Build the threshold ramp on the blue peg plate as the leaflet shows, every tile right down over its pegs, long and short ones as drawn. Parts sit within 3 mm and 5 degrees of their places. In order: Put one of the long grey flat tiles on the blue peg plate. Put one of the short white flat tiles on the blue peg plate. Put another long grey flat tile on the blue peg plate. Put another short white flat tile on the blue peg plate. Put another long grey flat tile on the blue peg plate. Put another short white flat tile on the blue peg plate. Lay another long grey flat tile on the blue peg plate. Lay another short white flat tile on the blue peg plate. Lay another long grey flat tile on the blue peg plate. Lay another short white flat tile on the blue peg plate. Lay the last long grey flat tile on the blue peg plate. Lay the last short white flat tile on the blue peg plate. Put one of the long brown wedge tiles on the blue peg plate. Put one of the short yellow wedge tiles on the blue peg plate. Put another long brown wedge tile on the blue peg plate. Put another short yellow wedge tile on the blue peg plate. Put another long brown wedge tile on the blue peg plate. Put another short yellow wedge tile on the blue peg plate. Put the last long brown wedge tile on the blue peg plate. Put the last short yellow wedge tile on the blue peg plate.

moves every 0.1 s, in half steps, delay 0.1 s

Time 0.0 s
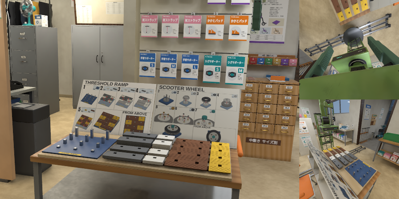C511 R593485522500600500536500593104e662332495

hold
R500502500
R500510500e500510500
R500520500e502522499
R500528500e503532497
R500536500e500538500
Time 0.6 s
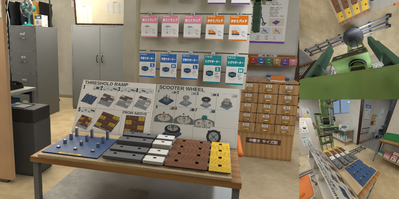C511 R594488522501600500536500593104e661336495

R500546500e494540502
R500550500e488540504
R500544500e494540502
R500540500e500540500
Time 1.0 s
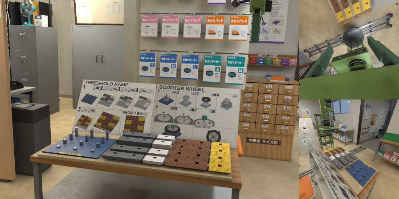C511 R594498522501600500536500593104e660345495

R500538500e502540499
R500540500e500540500
R500542500e498540501
R500540500e502540499
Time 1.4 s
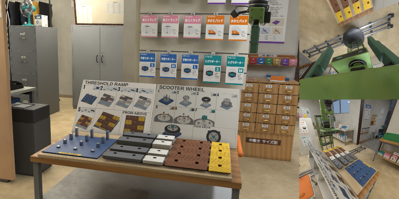C511 R594507522500600500536500593104e659354495

R500540500e502540499
R500538500e502540499
R500540500e500540500
R500540500e498540501
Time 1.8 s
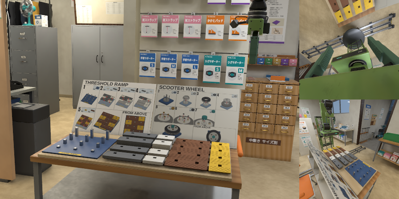C511 R593516522501600500536500593104e660363495

R500538500e502540499
R500538500e502540499
R500540500e500540500
R500538500e502540499
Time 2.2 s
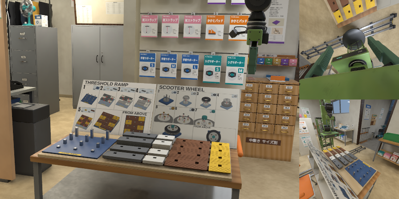C511 R594525522500600500536500593104e660372495

R500538500e502540499
R500538500e500540500
R498540501e500540500
R500540500e500540500
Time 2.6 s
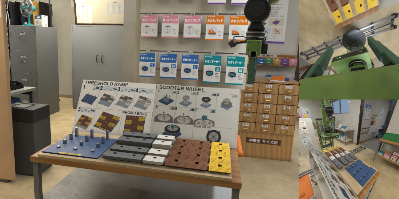C511 R593534522501600500536500593104e660381495

R500538500e502540499
R500530500e510540497
R500520500e513532494
R502510499e506516498
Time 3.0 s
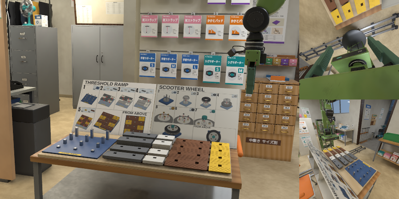C511 R593541522500600500536500593104e662389494

hold
R500502500
hold
hold
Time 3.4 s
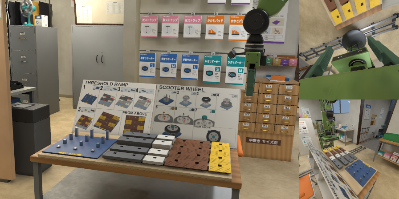C511 R594542522500600500536500593104e662389495

R483508501500500500466
R464518503
R439530508500498500500
R422536509
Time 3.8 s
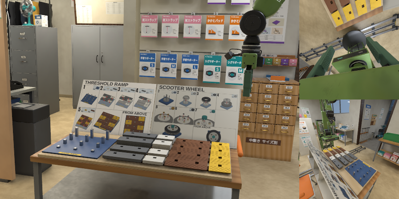C511 R588545522501600500536500593082e651390498

R409542511500498500500
R408544510
R408544510500498500500
R406544511500496503500
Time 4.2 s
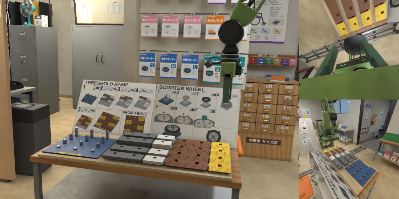C511 R568554524501600500534500594070e626396505

R406544511500496503500
R408544510500496500500
R408546510500496500500
R409546511500496503500
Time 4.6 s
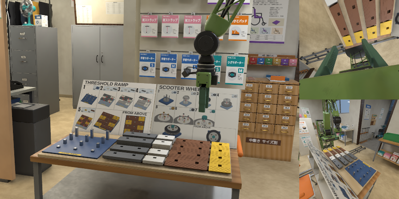C511 R547564527501600500531500595070e603404510

R408544510
R408546510501496502500
R409546511
R409546511500496500500
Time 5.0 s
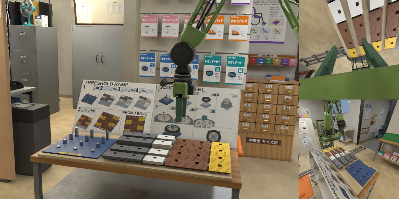C511 R527574529501600500529500596070e584414514

R411548510
R409548509500496503500
R411548510
R411550510501498502500
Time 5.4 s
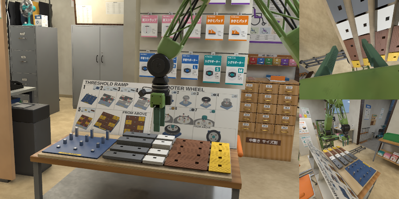C511 R507585531501600500526500597070e566427517

R411554510501496502500
R413556510
R419556511
R428556509498498501500
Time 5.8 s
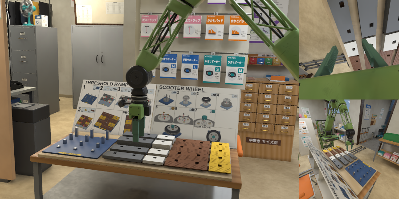C511 R487597534501600500524500597070e551441519

R448550506
R470540504
R487526500
R497514500501500502500
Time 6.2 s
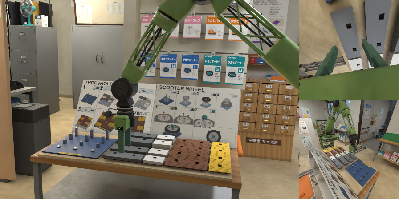C511 R477607535501600499523500597070e543450520

R500506500
hold
hold
hold
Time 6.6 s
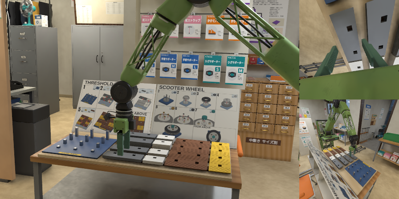C511 R477608535500600500523500597070e542451520

hold
R500510503
R501520504
R500524503
R500520500
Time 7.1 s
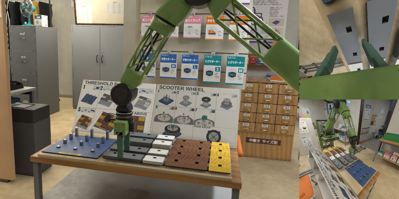C511 R477612535500600500523500597070e540453521

R500514500
R500508500
hold
R500500500500498500460
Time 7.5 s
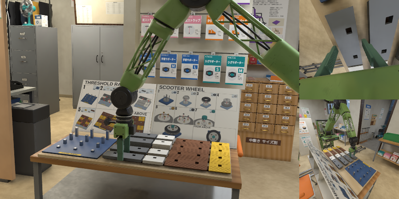C511 R477614535500600500523500597070e539454521

R500500500500498500460
R500500500500500500460
R500500500500502500460
R500500500500500500490
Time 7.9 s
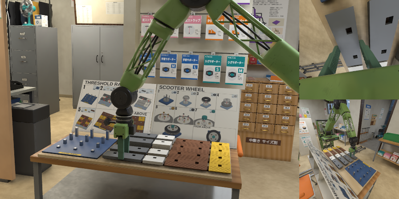C511 R477614535500600500523500597055e539454521

R500500500500500500490
R500498500500500500490
R500480500
R500458503
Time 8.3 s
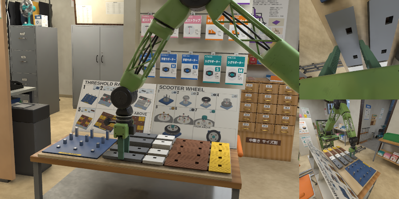C511 R477612535500600500523500597055e540453521

R490440513
R474436528
R456448548
R442464565
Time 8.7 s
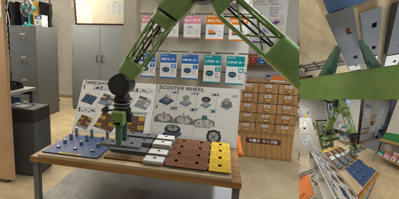C511 R472599542500600500523500597055e545449523

R432482575
R429492580
R427500582
R428502583
